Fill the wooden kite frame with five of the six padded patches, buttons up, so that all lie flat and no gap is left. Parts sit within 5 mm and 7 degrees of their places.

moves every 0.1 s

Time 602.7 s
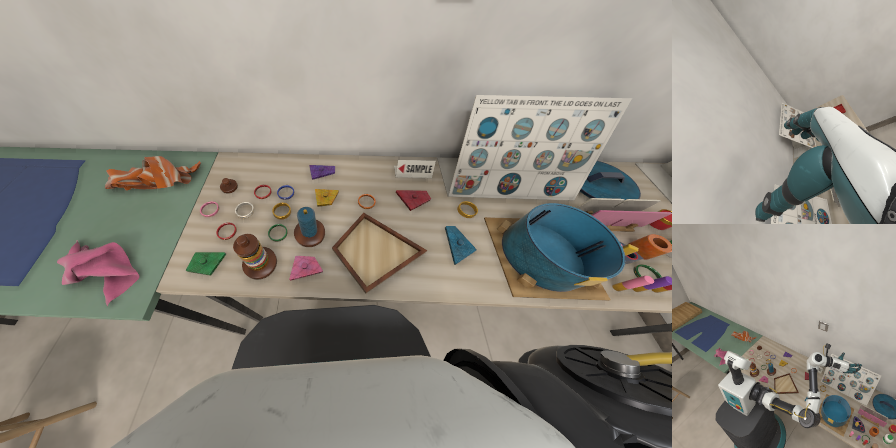C558 R644492324536533587593499463096t515488623i521606624m504606625r487607622l472604602e622526231 E496556

R498498500
Rm500498500
Ri498500500m500481499r500489501l500498501
Ri496500500m500456485r500458494l502476507
Ri495500500m502446462r502437467l506446496
Rm502461457r503452448l507440467
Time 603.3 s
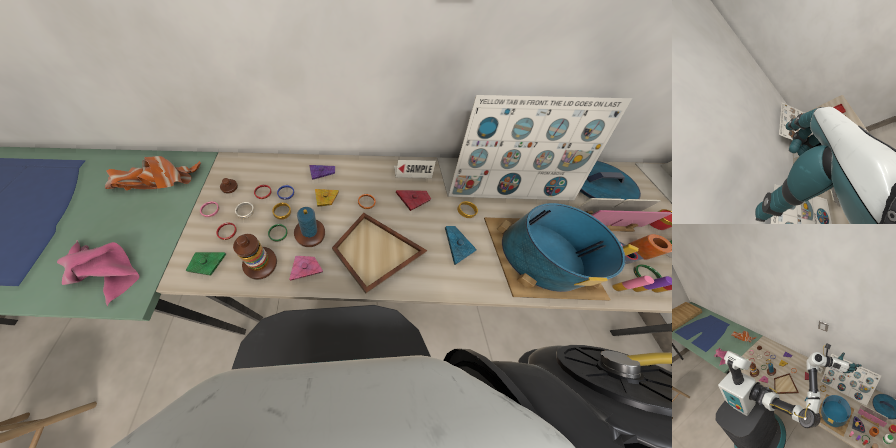C558 R644492324536533587593499463085t515488623i518605624m504570616r487574619l473587608e622526231 E496556

Ri498500500m502484471l505464455
Rl501491467
Rm500499494l500501486
Rm500500495r500500498l500501496
R500499501r500500496l500501497
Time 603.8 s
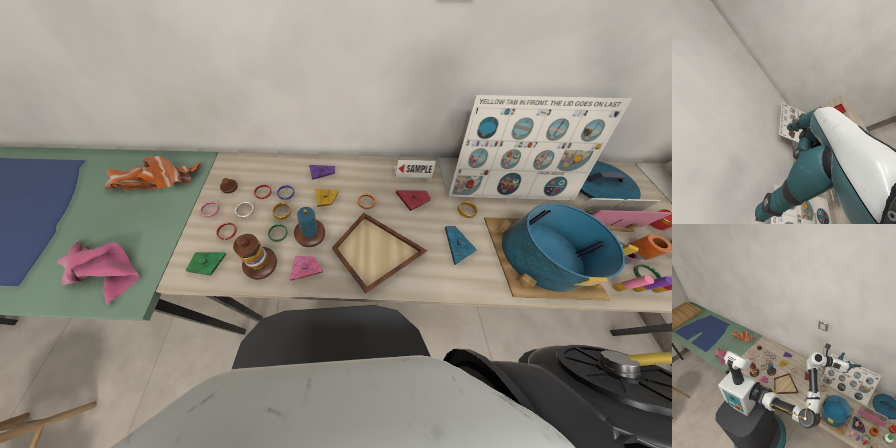C558 R644492324536533587593499463072t515488623i515606624m506543575r490540570l479539562e622526231 E496556

R504501502500501501500
R513505503500503502500
R523510505500505503500
R533518507500507504500
R542528507499510505500
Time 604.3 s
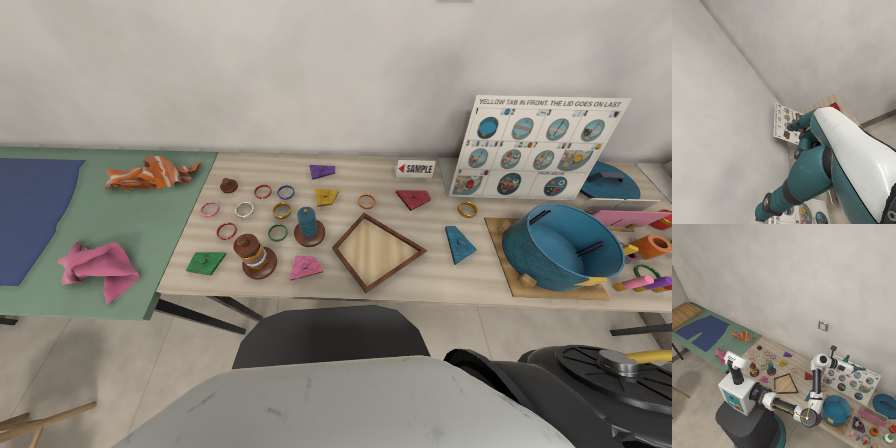C558 R654497325539535585590503457072t515488623i515606624m506543574r490540567l478539560e624532235 E496556

R548539507498512507500
R552550505496514508500
R553562503493515508500
R552575500490517508500
R548586496488518508500
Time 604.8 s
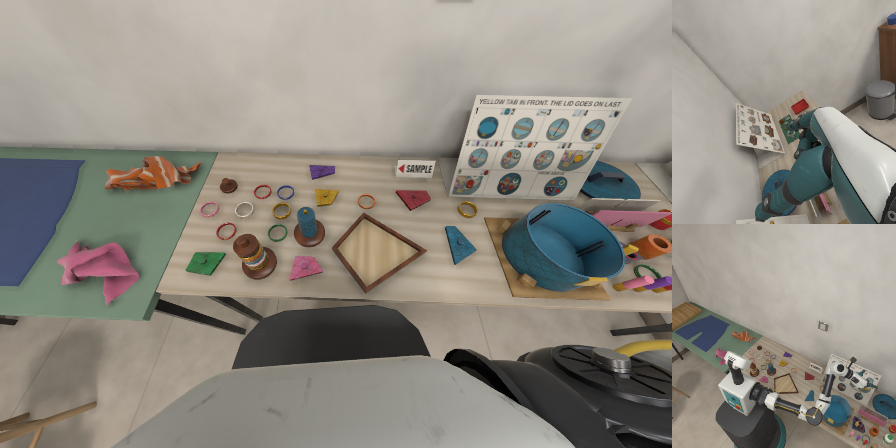C558 R678521326551546573579509439072t515488623i515606624m506543574r490540567l478539560e625550246 E496556

R541594490485518508500e491551525
R532599486483516509500
R523601482480515509500
R513597478480514507500
R504592477479512507500
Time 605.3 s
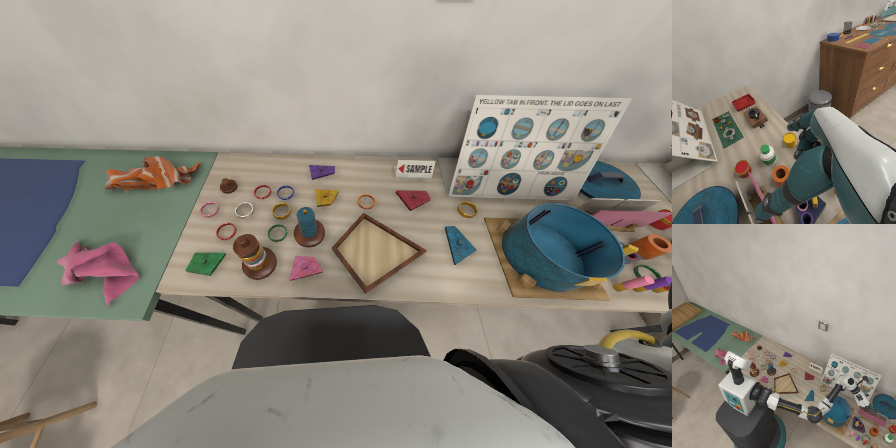C558 R696576318558573536556497417072t515488623i515606624m506543574r490540567l478539560e619574256 E496556

R498580476480510506500
R493569477482508506500
R492554480485506504500
R492539484489504503500
R494524489493503502500
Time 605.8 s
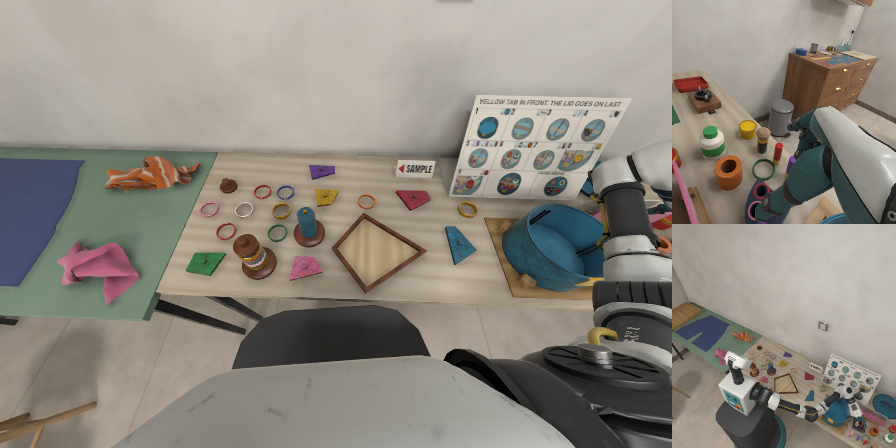C558 R695608308554584508547478414072t515488623i515606624m506543574r490540567l478539560e611589260 E496556

R496511493
hold
hold
R499497499500500500500
hold
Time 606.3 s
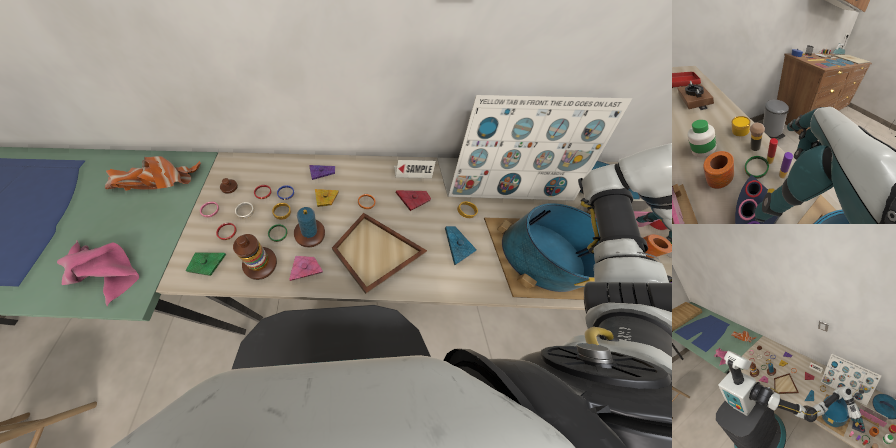C558 R694613306553585503545475414072t515488623i515606624m506543574r490540567l478539560e610590260 E496556

hold
R497497501
R494497505501498499500
R490497511502495498500
R485497518503493498500
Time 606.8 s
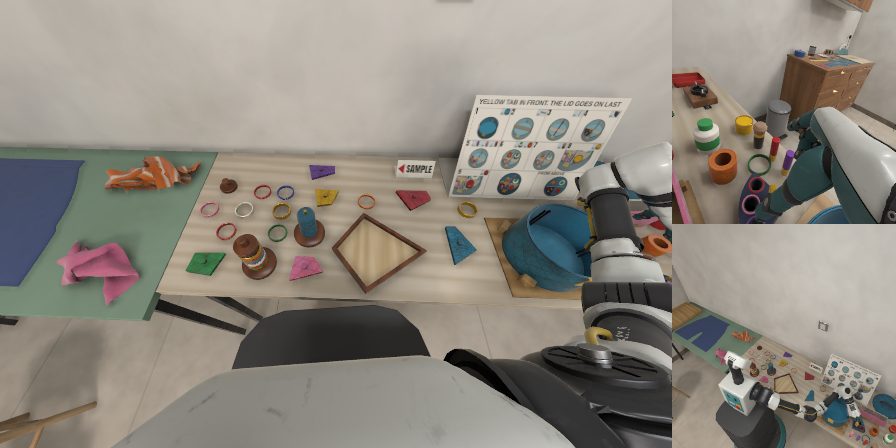C558 R692612308554584506548475416072t515488623i515606624m506543574r490540567l478539560e610591260 E496556

R480497523504491497500
R474496528506488497500
R468495530507487497500
R462495532508486497500
R458495531508485497500
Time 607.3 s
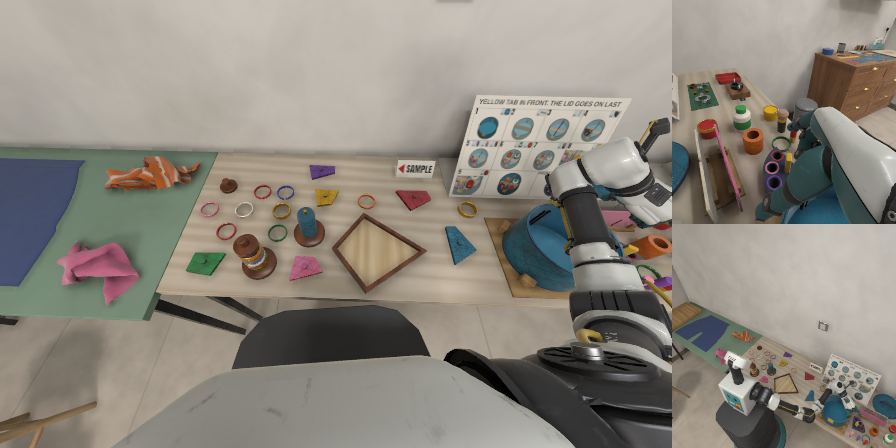C558 R679611323555580524562480424072t515488623i515606624m506543574r490540567l478539560e608596258 E496556

R453494530509484498500
R451494527510484499500
R449493523510484500500
R449492518510484500500
R450491514510485501500
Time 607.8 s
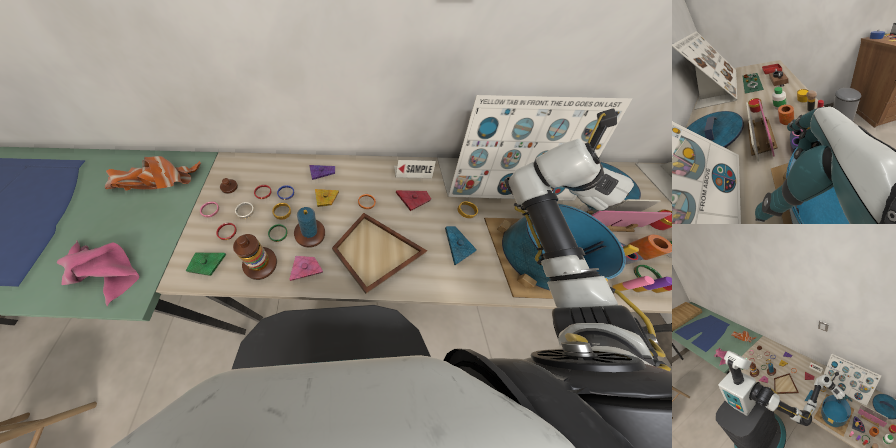C558 R654608338546572551581490442072t515488623i515606624m506543574r490540567l478539560e604603252 E496556

R453491510509487501500
R457491507508488502500
R463492504507490502500
R470492502506492502500
R477494501504494501500
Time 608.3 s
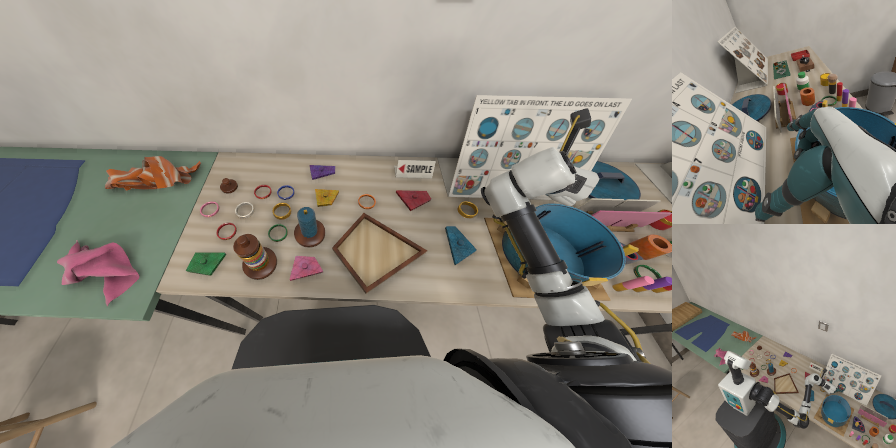C558 R634604342533565568590498457072t515488623i515606624m506543574r490540567l478539560e602607248 E496556

R485495501503496501500
hold
hold
hold
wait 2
R498497499
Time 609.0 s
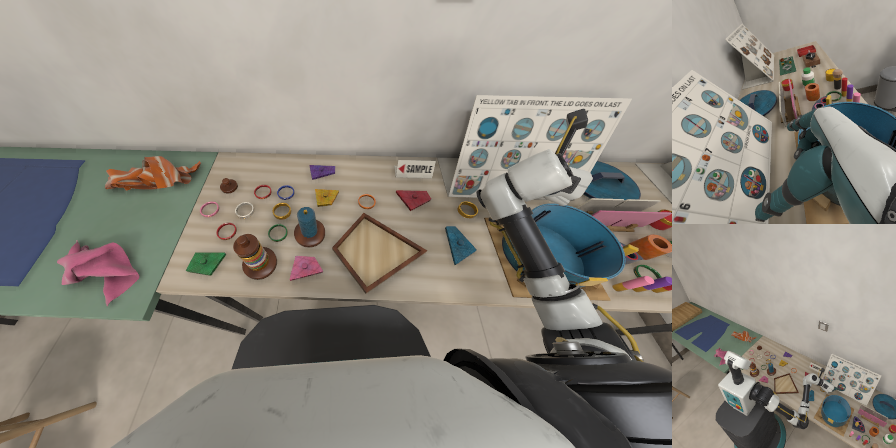C558 R630604343530563571592500460072t515488623i515606624m506543574r490540567l478539560e602608247 E496556

R497497499
hold
hold
hold
R494500496500499500500t500506502i500494502
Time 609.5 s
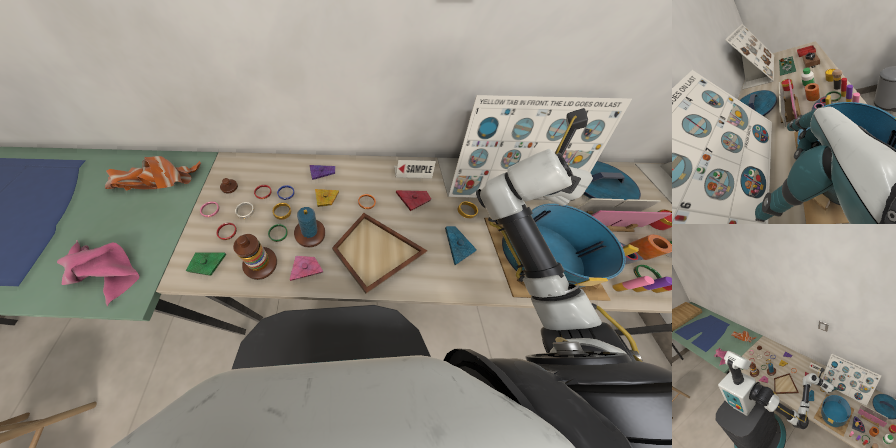C558 R630603343530563571592500461071t515488623i515605624m506543574r490540567l478539560e601608247 E496556

R488504491500498499500t500512502i500489502
R479509483502496499500t500511501i500488501
R472513477503495499500t500511500i500489500
R465516472504493499500t500508499i500490499
R459519469504492498500t500510500i500489500
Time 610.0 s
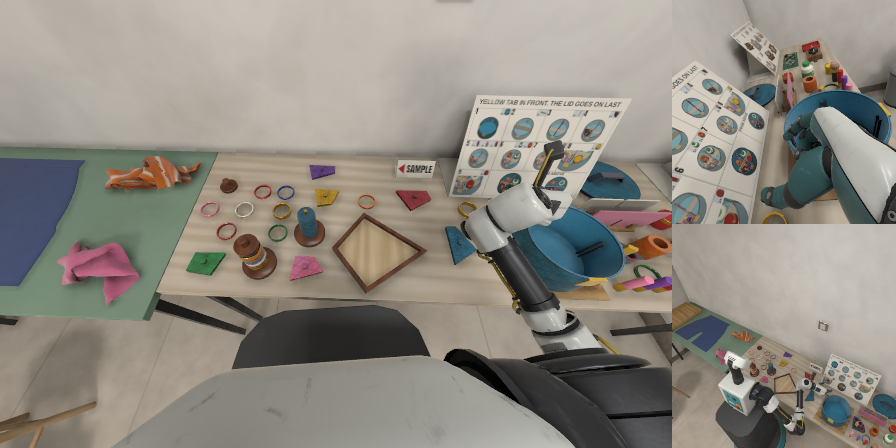C558 R617610333525560576595500469044t515506624i515586625m506543574r490540567l478539560e601610235 E496556

R457521468502491499500t500511500i500489500
R457521468500491500500t500510500i500495500
R458521469498491501500t500503500i500497500
R459521470497492501500t500502500
R462523472497493500500i500496500r500500499
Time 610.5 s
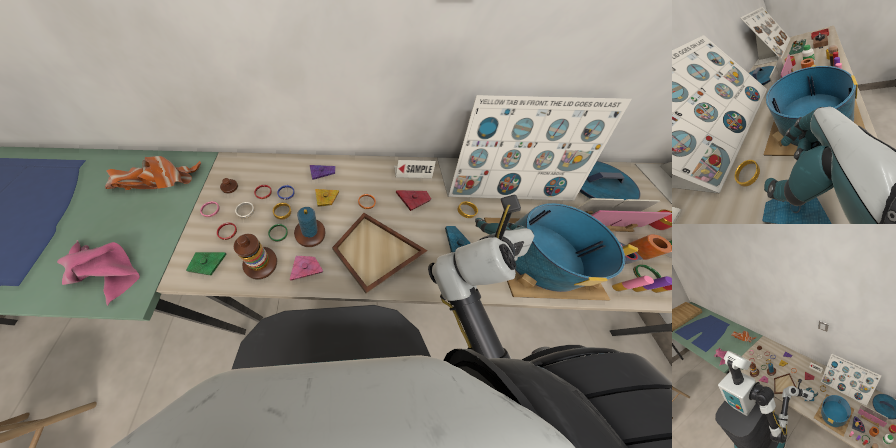C558 R596621317514561578598500483030t515515625i515577626m506543574r490540567l478539560e578623214 E496556

R469523477497494500500t501510498i501488498m500500498r500500498l501500498
R480522486t500504499i500496499m500501500r500500499l501500500
R490519494500498500500t499499500i499504500m500500501r500500501
R497512499i499507501
hold
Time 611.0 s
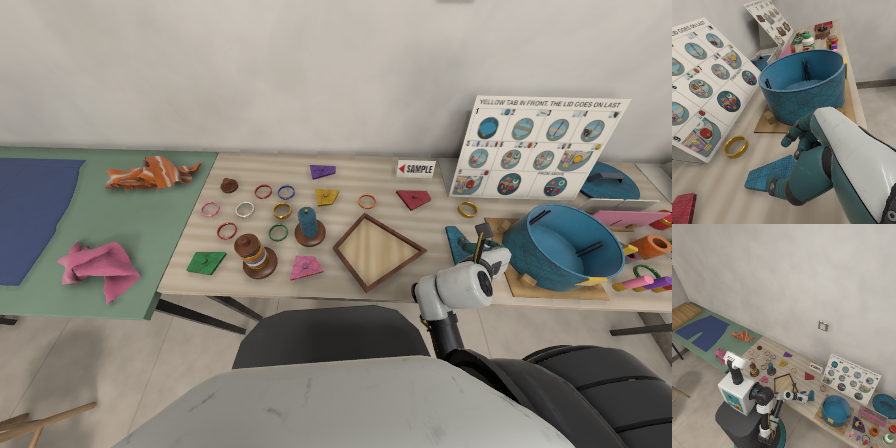C558 R589630312511562577599499487027t515518624i515576625m506543574r490540566l479539560e560625202 E496556

R499499501t500499500
hold
hold
hold
R499499501
R499499502
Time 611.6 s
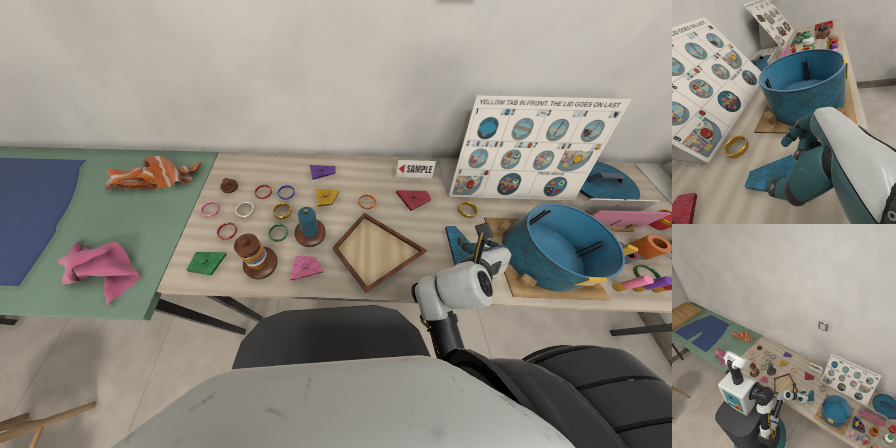C558 R589630312510562578599499487028t515517624i515577625m506543574r490540566l479539560e560625202 E496556

hold
hold
hold
R502512508496498501500t500505500i500495500
R505524514492497502500
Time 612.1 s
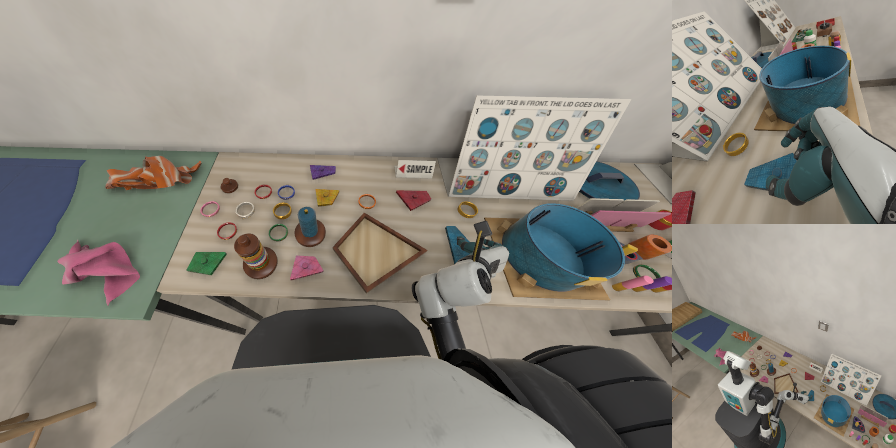C558 R590633314509565576599500489024t515520624i515574625m506543574r490540566l479539560e561626203 E496556

R506529516491496501500i500495500
R504526514492497501500t500499500i500499500
R503521510494498500500t501508499i501492499m500500499r500501499l500500499
R502516507496499500500t500503500i500498500m500501500l500499500
R500512504498499500500t501509498i501490498m500500499r500500499l500500499
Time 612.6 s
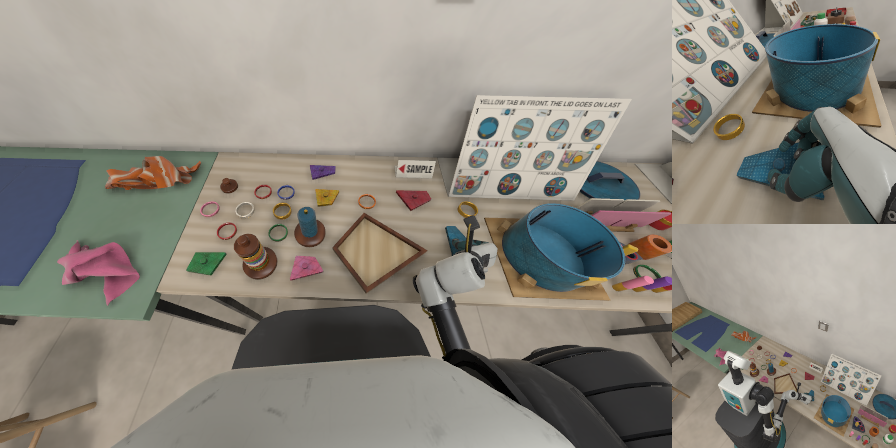C558 R592646319505573568600500493015t515526624i516568625m506544574r490541566l479539559e565627209 E496556

R500508503499499500500t499498500i499501500m500500501r500500501l500500501
Ri499503501r500500501
Rt499496501i499505501
hold
hold
R498500500
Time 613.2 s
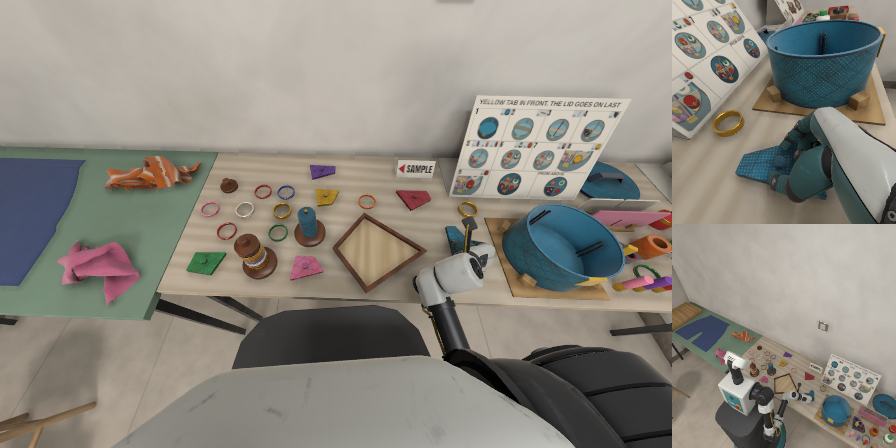C558 R592647319504573568600500493017t515524624i515569625m506544575r490540566l479539560e565627210 E496556

R498502500
hold
R499500500499501500500
hold
hold
